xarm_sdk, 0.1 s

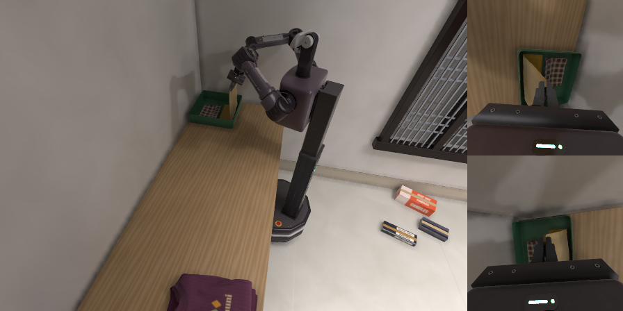R 615 -312 307, 44 -17 -88, -88 -31 -37, 3. L 532 -77 314, 37 8 -93, 87 31 37, 3. Base. Camera -242 1184 1145, 36 -61 -70, -85 -52 2
right.set_servo_cartesian([615.5, -312.5, 307.0, -157.2, -16.5, -77.3])
right.set_gripper_position(24)
left.set_servo_cartesian([531.5, -77.3, 314.4, 158.1, 2.6, 108.6])
left.set_gripper_position(23)
base.move(0.0, 0.0, 0.0)

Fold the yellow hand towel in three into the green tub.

right.set_servo_cartesian([616.0, -312.4, 299.9, -157.3, -16.6, -77.3])
right.set_gripper_position(0)
left.set_servo_cartesian([532.1, -77.4, 307.7, 158.2, 2.5, 108.6])
left.set_gripper_position(4)
base.move(0.0, -0.1, 0.0)
